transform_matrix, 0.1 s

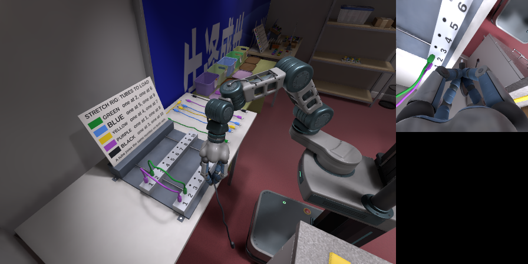R 501 323 937, -8 30 -95, -94 30 18, 5, tips 0 -9 157, 11 0 157, 0 14 159, -13 0 159. Base. Camera 384 711 1515, 31 -69 -66, -91 -42 1
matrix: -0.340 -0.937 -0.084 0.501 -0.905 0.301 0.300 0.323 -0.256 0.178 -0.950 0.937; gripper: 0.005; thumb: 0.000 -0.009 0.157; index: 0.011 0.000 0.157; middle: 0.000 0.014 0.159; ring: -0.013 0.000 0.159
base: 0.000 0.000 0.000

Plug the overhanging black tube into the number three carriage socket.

matrix: -0.469 -0.875 -0.125 0.564 -0.817 0.375 0.439 0.330 -0.337 0.307 -0.890 0.937; gripper: 0.000; thumb: 0.000 -0.004 0.155; index: 0.003 0.000 0.153; middle: 0.000 0.004 0.153; ring: -0.002 0.000 0.154
